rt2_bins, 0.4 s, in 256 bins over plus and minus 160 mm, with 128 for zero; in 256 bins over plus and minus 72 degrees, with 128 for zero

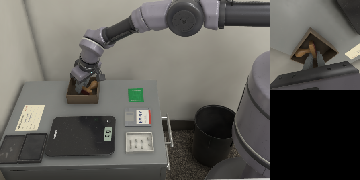R 693 293 25, 39 4 -92, -11 99 0, 16. Camera -54 767 757, 52 -55 -66, -72 -69 0

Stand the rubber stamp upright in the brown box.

0 116 135 174 128 128 125 229
